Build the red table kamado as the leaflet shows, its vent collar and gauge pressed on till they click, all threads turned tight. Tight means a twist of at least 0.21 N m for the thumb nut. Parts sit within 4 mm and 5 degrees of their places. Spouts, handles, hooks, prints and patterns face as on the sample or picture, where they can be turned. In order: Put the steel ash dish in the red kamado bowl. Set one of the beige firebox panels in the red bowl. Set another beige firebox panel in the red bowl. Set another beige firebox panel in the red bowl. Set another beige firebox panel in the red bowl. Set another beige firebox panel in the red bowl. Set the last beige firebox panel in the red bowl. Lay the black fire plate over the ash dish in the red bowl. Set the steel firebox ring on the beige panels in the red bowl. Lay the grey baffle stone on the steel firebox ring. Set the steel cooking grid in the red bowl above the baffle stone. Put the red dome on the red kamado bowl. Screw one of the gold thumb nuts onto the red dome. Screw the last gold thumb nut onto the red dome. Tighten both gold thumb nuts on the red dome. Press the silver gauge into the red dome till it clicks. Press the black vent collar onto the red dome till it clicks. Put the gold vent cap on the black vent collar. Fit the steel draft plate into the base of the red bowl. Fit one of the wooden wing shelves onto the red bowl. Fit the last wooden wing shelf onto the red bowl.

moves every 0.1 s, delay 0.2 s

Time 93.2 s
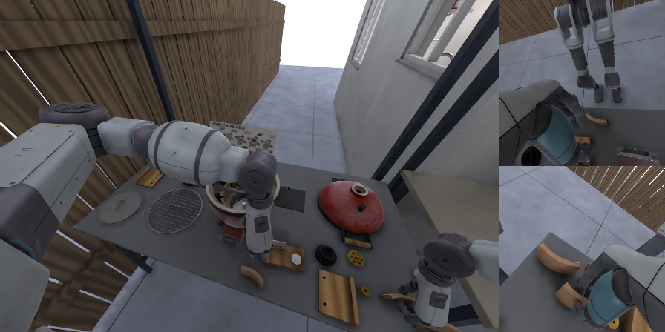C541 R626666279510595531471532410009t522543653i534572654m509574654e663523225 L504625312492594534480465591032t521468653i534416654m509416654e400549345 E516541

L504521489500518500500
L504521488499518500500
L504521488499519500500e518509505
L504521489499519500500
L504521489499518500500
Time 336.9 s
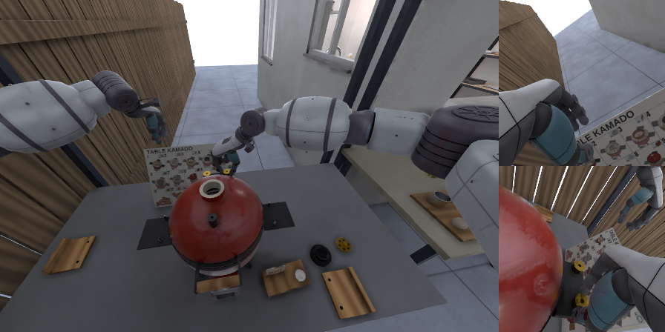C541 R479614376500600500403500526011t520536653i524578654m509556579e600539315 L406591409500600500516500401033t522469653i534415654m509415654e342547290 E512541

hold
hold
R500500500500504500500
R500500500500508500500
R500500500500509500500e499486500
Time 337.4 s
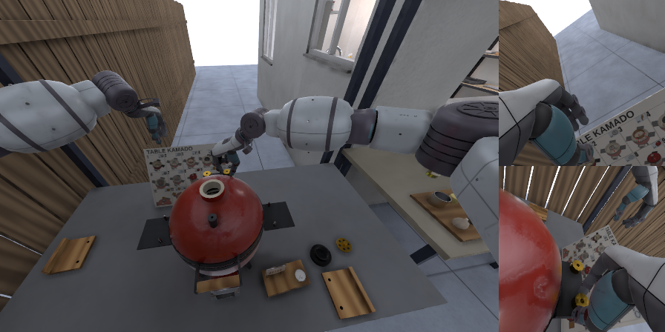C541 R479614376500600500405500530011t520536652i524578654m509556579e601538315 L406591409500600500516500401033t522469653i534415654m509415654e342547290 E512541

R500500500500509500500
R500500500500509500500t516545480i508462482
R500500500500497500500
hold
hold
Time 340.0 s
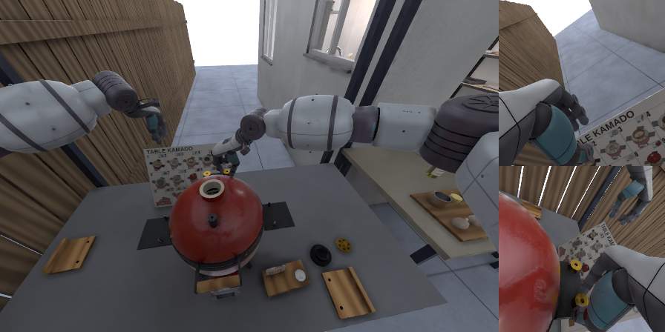C541 R479614376500600500406500535011t522536653i523578654m509556579e601536315 L407591409500600500516500401033t522469653i534415654m509415654e342547290 E512541

hold
Rt508530489i504474490
Rt502507498i501493498
Rt500499500i500501500
hold
Rt501500500
Rt501500500i500500499
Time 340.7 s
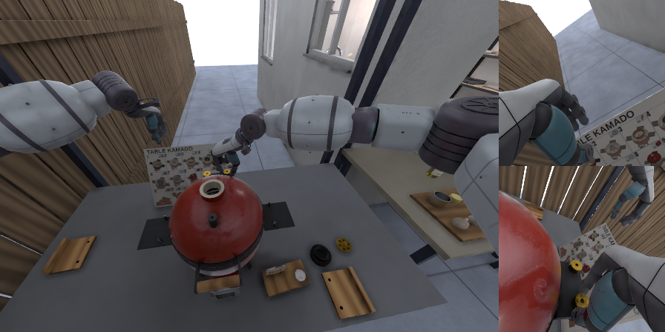C541 R479614376500600500406500534014t521534653i523580654m509556579e601536315 L407591409500600500516500401033t522469653i534415654m509415654e342547290 E512541

Rt501497500i499503500
Rt501492500i499508500m500499505
Ri499510501m500500507
Rt500497500i499506500m500500507
Ri500501500m500500507
Ri500498500m500499506
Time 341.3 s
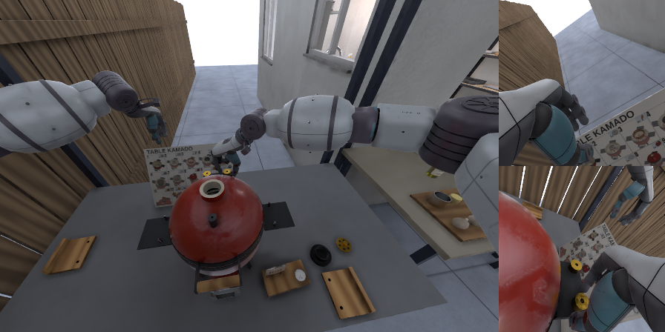C541 R479614376500600500406500535026t522526653i522589654m509555584e601536315 L407591409500600500516500401033t522469653i534415654m509415654e342547290 E512541

Rm500500503
Rm500500502
Rm500500502
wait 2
R500491500m500500501
R502483500t499498500i499503500
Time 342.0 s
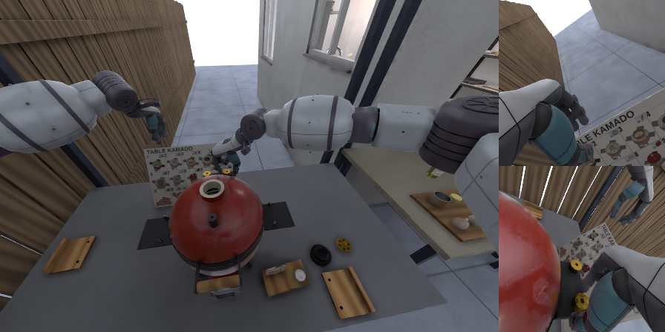C541 R479614376500600500406500535024t522527653i522588655m509555592e601536315 L407591409500600500516500401033t522469653i534415654m509415654e342547290 E512541

R512477498500497500500t499494500i499506500
R525477495500494500500i499506500e521493489
R539479494500492500500e530497484
R548484491500490500500e535503480
R550490484499489500500e538508477
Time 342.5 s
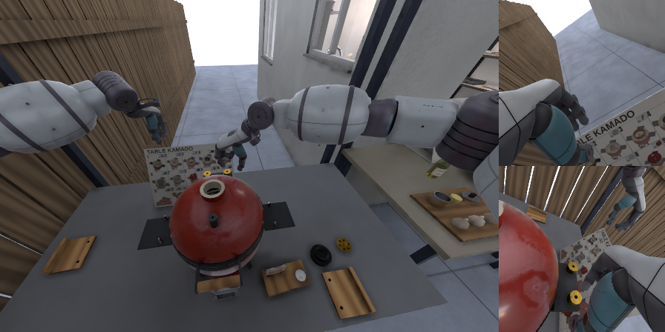C541 R486604375500600501404500529032t521522653i521594655m509555593e606533312 L407591409500600500516500401033t522469653i534415654m509415654e342547290 E512541

R547491478499489500500e537506475
R544495471499488499500e535506474
R542496467499488499500e534505472
R539499464499489500500e533505471
R538499463499489500500e531505470
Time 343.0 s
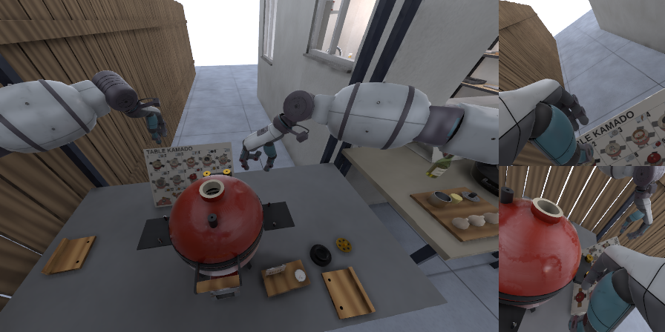C541 R511599363500600501400500509033t521521653i521595655m509555593e626535298 L407591409500600500516500401033t522469653i534415654m509415654e342547289 E512541

R537501461499489499500e530505469
R535503460499488499500e528505469
R533509459498488499500e526508469
R531513459498488499500e523509470
R528521460499487499500e520511472
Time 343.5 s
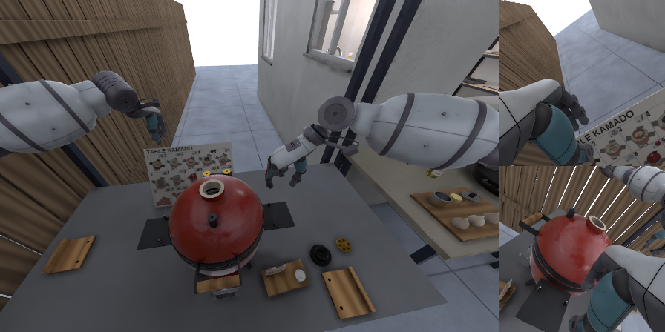C541 R530599342500600501401500488033t521521653i521595655m509555593e643538281 L406591409500600500516500401033t522469653i534415654m509415654e342547290 E512541

R524529461499486500500e515514476
R518535465499487500500e511516481
R513540468499487499500e507517487
R509546471499488499500e503519492
R504546476499488499500e500519497
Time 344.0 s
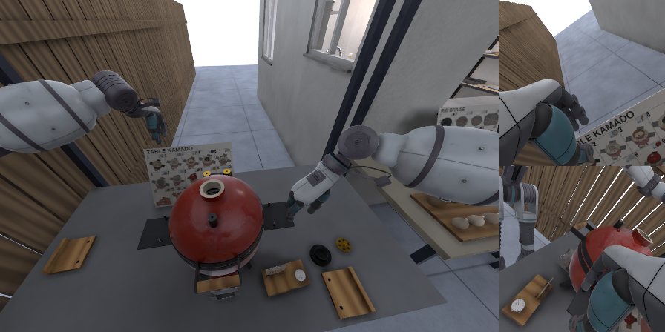C541 R542613321499600501406500465033t521521653i521595655m509555593e652544266 L406591409500600500516500401033t522469653i534415654m509415654e342547290 E512541

R502548478499489499500e497521501
R500549479500489500500e496522502
R500549479500489500500e495521502
R500547480500490499500e494521503
R500544481500491499500e494520503
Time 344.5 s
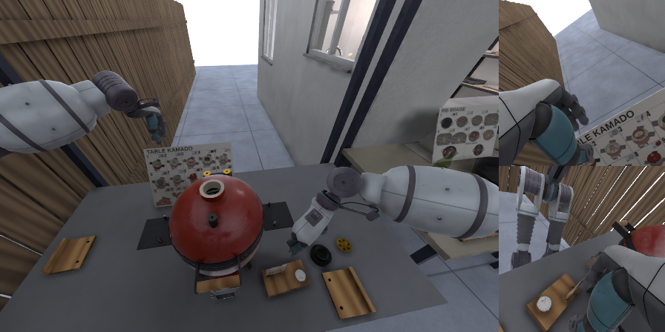C541 R544639308500600500416500446033t521521653i521595655m509555593e653555264 L407591409500600500516500401033t522469653i534415654m509415654e342547289 E512541

R500540483500491500500e494518503
R500528488500493500500e495512503
R500519492500496500500
R500509496
hold
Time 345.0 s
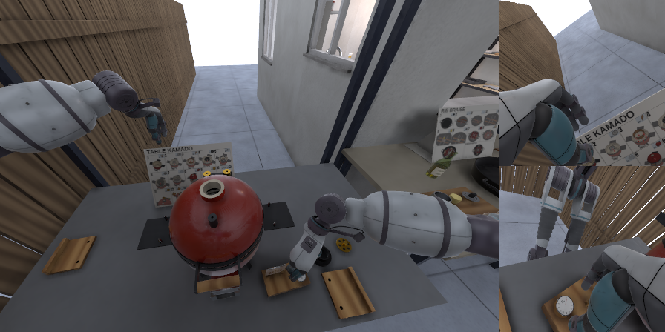C541 R544659300500600500426500433033t521521653i521595655m509555593e650565266 L407591409500600500516500401033t522469653i534415654m509415654e342547290 E512541

R500500500
hold
hold
R501502500
R503504499500499500500
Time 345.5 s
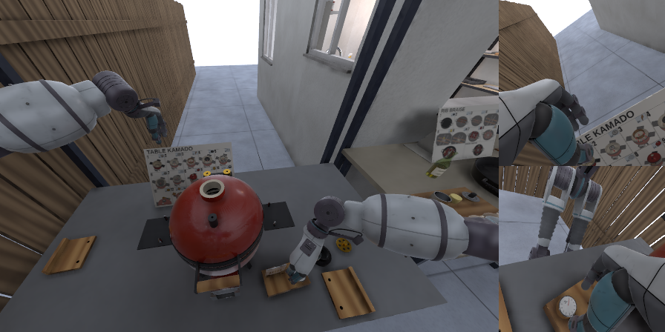C541 R544661299500600500426500433033t521521653i521595655m509555593e649567266 L407591409500600500516500401033t522469653i534415654m509415654e342547290 E512541

R503505499
R503505499
R502505499
R502505499
R502505499500499500500
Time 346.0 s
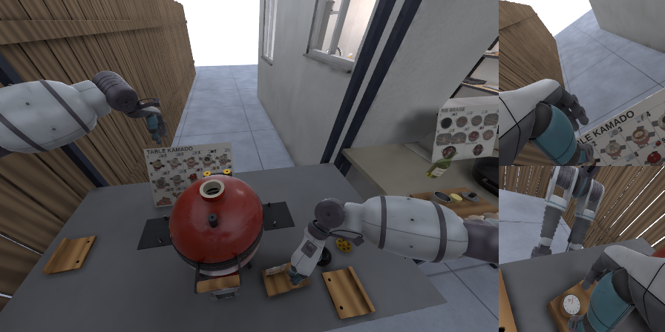C541 R545663299500600500426500432033t521521653i521595655m509555593e649567265 L407591409500600500516500401033t522469653i534415654m509415654e342547290 E512541

R502505499
R501506499
R501506499
R501506499
R502505500
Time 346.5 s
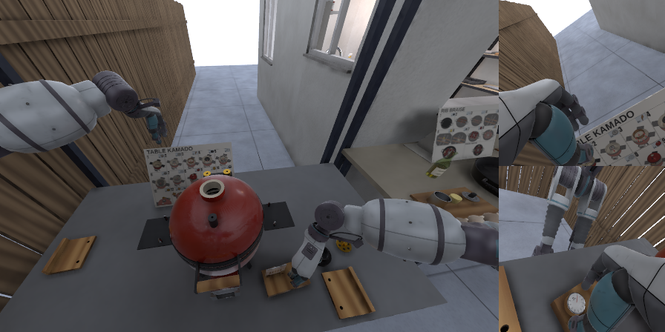C541 R546666298500600500427500432033t521521653i521595655m509555593e649569265 L407591409500600500516500401033t522469653i534415654m509415654e342547290 E512541

R501505500
R500505500
R500506500
R500505500
R500500500
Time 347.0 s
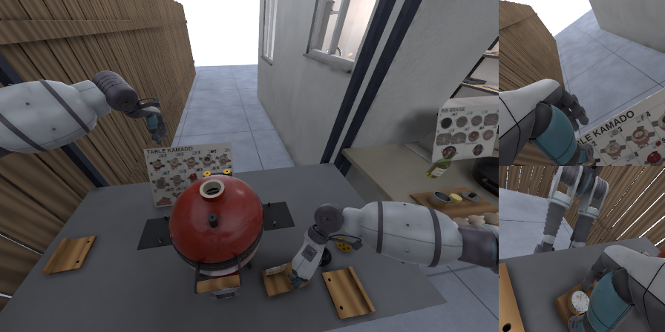C541 R546669298500600500427500432033t521521653i521595655m509555593e649570264 L407591409500600500516500401033t522469653i534415654m509415654e342547290 E512541

hold
hold
hold
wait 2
Rt500503500i500499500
Rt500506500i500495500
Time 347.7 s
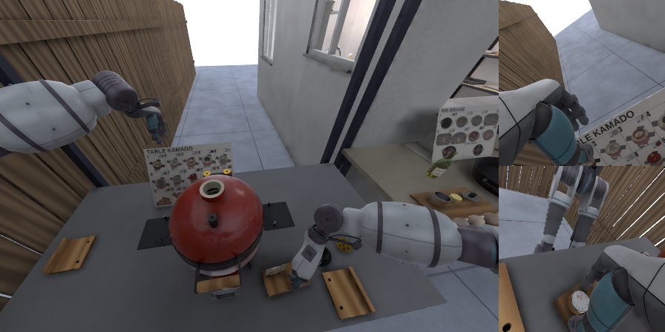C541 R546669298500600500427500432033t521521653i521595655m509555593e649570264 L407591409500600500516500401033t522469653i534415654m509415654e342547290 E512541

hold
Rt500504500
Rt500503500i500495500
Rt500503500
Rt500503500i501495500
Rt500503500i501495500
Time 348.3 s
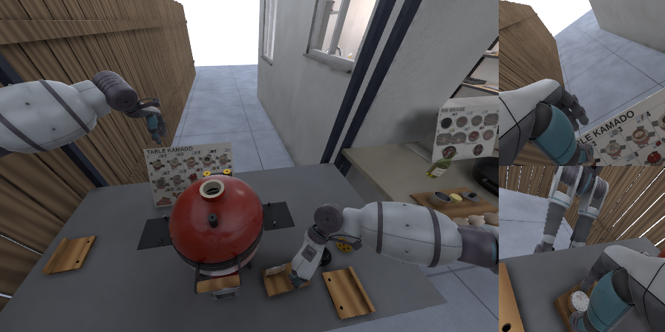C541 R546669298500600500427500432024t521528653i522590655m509555593e649570264 L407591409500600500516500401033t522469653i534415654m509415654e342547290 E512541

Rt500503500i501495500
Rt500501500i500497500
Rt501507498i501492498m500500498
Rt501512497i501487497m500499496
Rt501514497i502485497
Rt501515497i502485497m500500496
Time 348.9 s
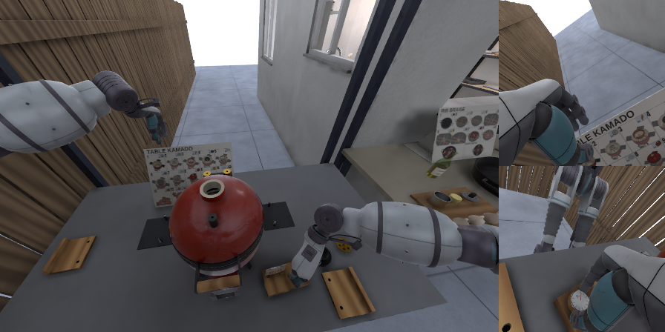C541 R546669298500600500427500432019t521531653i523586655m509555592e649570264 L407591409500600500516500401033t522469653i534415654m509415654e342547290 E512541

Rm500500496
Rm500500496
Rm500500496
R500499500
R500492500m500500496
